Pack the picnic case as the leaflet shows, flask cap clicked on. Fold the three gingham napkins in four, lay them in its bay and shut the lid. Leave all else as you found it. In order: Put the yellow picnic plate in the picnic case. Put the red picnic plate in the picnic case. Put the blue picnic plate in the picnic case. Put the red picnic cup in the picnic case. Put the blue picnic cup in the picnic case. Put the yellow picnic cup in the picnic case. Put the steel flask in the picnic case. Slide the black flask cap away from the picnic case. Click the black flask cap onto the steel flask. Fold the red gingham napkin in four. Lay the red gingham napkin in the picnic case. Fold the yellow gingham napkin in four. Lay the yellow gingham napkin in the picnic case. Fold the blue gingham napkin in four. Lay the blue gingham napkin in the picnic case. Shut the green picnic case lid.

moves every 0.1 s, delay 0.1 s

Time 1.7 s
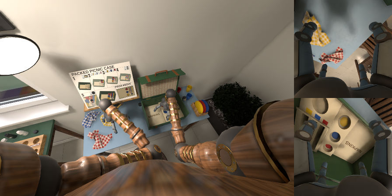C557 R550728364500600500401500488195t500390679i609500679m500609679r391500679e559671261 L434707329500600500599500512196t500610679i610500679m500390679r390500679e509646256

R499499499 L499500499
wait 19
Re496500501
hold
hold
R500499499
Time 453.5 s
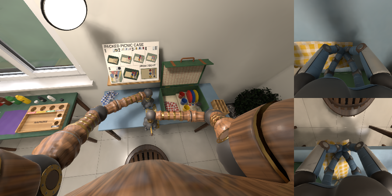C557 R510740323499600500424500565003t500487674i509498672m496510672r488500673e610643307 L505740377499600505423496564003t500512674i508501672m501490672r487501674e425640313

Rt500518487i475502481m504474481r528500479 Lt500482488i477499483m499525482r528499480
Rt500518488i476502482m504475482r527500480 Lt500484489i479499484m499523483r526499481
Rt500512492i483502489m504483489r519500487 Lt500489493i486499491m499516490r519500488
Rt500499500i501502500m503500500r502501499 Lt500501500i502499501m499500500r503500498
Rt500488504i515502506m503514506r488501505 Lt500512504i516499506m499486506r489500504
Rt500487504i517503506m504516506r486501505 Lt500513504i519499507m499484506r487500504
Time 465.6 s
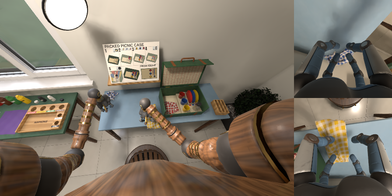C557 R504722342507600504434502575079t500451679i549500679m500549679r450500679e571670266 L405713368499598517475517405036t500528679i528500679m500472679r472500679e397661253

R495498507504507499500e486501498
R495498506504507499500e486501497
R496499505504508499500e485501497
R496500503504508499500e485501496
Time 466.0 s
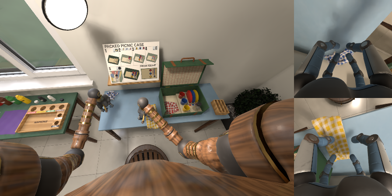C557 R502721346510599507443500582079t500451679i549500679m500549679r450500679e566670266 L405713368499598517475517405036t500528679i528500679m500472679r472500679e397661253

R496500502504508498500e485501495
R497501501503509498500e483500494
R498502500503509498500
R498503498504509498500
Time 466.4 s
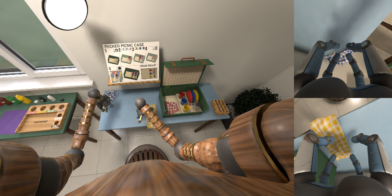C557 R500722347513599510453498588079t500451679i549500679m500549679r450500679e559671263 L405713368499598518475517405036t500528679i528500679m500472679r472500679e397661253

R499504496504509498500
R499505496504508497500e485500488
R498504496504507497500e479500482
R496504494506506497500e485500484
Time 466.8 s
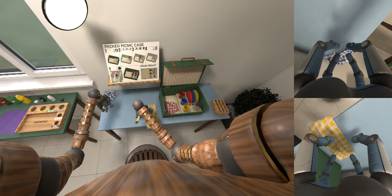C557 R499724346519597513467494594079t500451679i549500679m500549679r450500679e554671260 L405713368499598517475517405036t500528679i528500679m500472679r472500679e397661253

R496503496508505497500e491500487
R494503495508503498500e493500487
R494502496509503497500e495499489
R494501496509502497500e496499489
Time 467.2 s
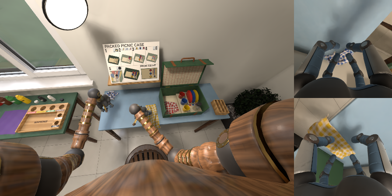C557 R497725346524594522473485595079t500451679i549500679m500549679r450500679e549671253 L405713368499598518475517405036t500528679i528500679m500472679r472500679e397661253

R495501496509502498500e497499488
R495502494510502498500e498500487
R496501493510501497500e499500487
R497501492509500497500e500499487
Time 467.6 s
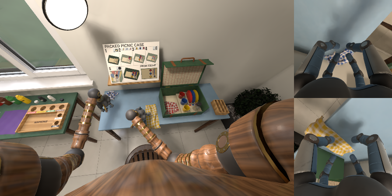C557 R494726344529589535475472593079t500451679i549500679m500549679r450500679e547670247 L405713368499598517475517405036t500528679i528500679m500472679r472500679e397661253

R498501493510500497500e501499487
R498501492510500497500e502499487
R498500491510499497500e503499487
R499500491510499498500e505498486
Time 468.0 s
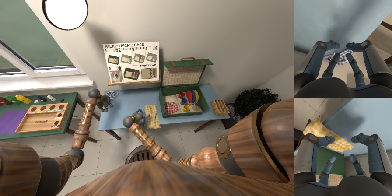C557 R493726342533582547473460588079t500451679i549500679m500549679r450500679e547670240 L405713368499598517475517405036t500528679i528500679m500472679r472500679e397661253

R500500490510498498500e506498486
R501500490509498497500e507499487
R501500489509497497500e507499487
R502499489510497497500e509498487
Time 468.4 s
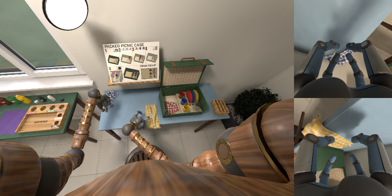C557 R492726339535573559469449580079t500451679i549500679m500549679r450500679e549669233 L405713368499598517475517405036t500528679i528500679m500472679r472500679e397661254

R502499489510496497500e510498488
R502499489509495498500e511498488
R502499489509495498500e512498489
R502499489509495497500e512498490
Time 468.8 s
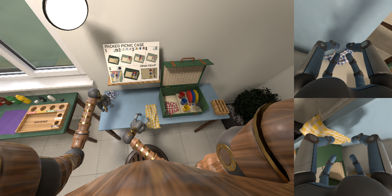C557 R493726335533563570463441571079t500451679i549500679m500549679r450500679e554668226 L405713368499598517475517405036t500528679i528500679m500472679r472500679e397661254

R502499490509494497500e513498491
R503498489509494498500e515498491
R503498489508494498500e515498492
R502498490508493498500e515498493
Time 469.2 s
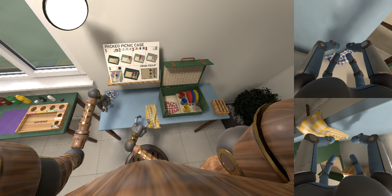C557 R493725330528551582454433558079t500451679i549500679m500549679r450500679e560667221 L405713368499598517475517405036t500528679i528500679m500472679r472500679e397661254

R502498489508493498500e516498493
R502499489508493498500e516498494
R502499490507492498500e516497495
R502499490507492498500e516497496
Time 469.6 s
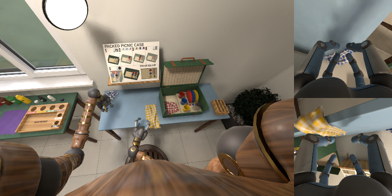C557 R493724326520540590446428544079t500451679i549500679m500549679r450500679e567666218 L405713368499598518475517405036t500528679i528500679m500472679r472500679e397661254

R503499491506492498500e516497497
R504500490506493498500e516497497
R506500489506493498500e516497497
R508502488505493498500e518496496
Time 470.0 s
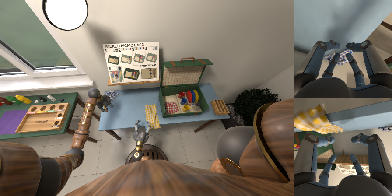C557 R494724323510531595439427530079t500451679i549500679m500549679r450500679e574664216 L405713368499598518475517405036t500528679i528500679m500472679r472500679e397661254

R513505487504494498500
R517507486503495498500
R520508485503495499500
R522508486503495499500
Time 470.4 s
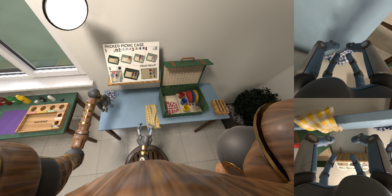C557 R499726317502526597434427520079t500451679i549500679m500549679r450500679e582662213 L405713368499598518475517405036t500528679i528500679m500472679r472500679e397661254

R524509487502496498500
R524508488502497498500
R522507489502497498500
R521506490501497499500
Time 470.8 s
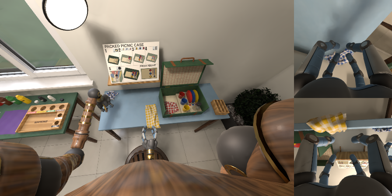C557 R509730312496523597431429514079t500451679i549500679m500549679r450500679e592658210 L405713369499598518475517405036t500528679i528500679m500472679r472500679e397661254

R519505492501498499500
R518505493501498499500
R515504494501498499500
R514504495501498499500
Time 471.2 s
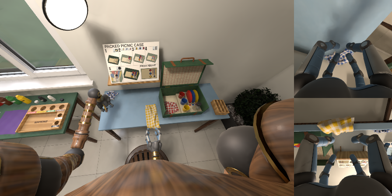C557 R517732308492522597430430510079t500451679i549500679m500549679r450500679e599655209 L405713369499598518475517405036t500528679i528500679m500472679r472500679e397661254

R511502496
R509501497500499499500
R507501497
R504501498
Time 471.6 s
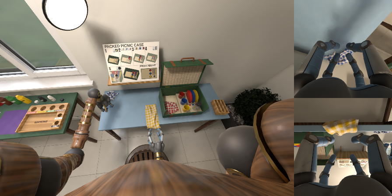C557 R521733307490521597428431508079t500451679i549500679m500549679r450500679e603653208 L405713369499598518475517405036t500528679i528500679m500472679r472500679e397661254

R502501499501500500500
R501500499
hold
hold
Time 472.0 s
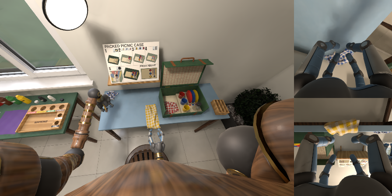C557 R522733307490521597428431508079t500451679i549500679m500549679r450500679e603653209 L405713369499598517475517405036t500528679i528500679m500472679r472500679e397661254

R501501500t500498500i502500500m500502500r499500500
R501502500t500493500i507500500m500507500r493500500
R500503500t500488500i513500500m500513500r488500500
R500504501501500500500t500484500i516500500m500516500r483500500
R500505501t500484500i517500500m500517500r483500500
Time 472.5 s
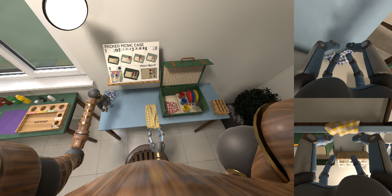C557 R522734307490521597428431508092t500444679i556500679m500556679r444500679e603653209 L405713369499598518475517405036t500528679i528500679m500472679r472500679e397661254

R501507501502500500500
R501508502
R501509503502500500500
R501510503
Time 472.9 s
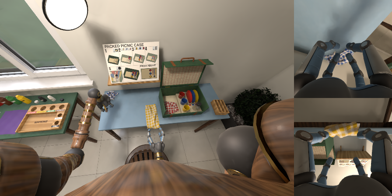C557 R522737308490518598428431506124t500428679i572500679m500572680r428500679e601655212 L405713369499598517475517405036t500528679i528500679m500472679r472500679e397661254

R501510503502500500500e492505504
R501509502
R501510502502500500500
R500509503
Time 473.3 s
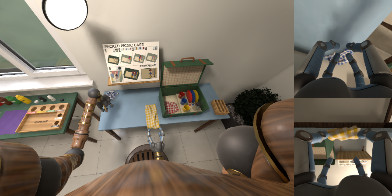C557 R522742309490515598428430504125t500428679i572500679m500572679r428500679e598658214 L405713369499598517475517405036t500528679i528500679m500472679r472500679e397661254

R501509503501500501500
R501510503502500500500
R500509503502500500500t500497500i503500500m500503500r497500500
R500507504t500495500i505500500m500505500r495500500
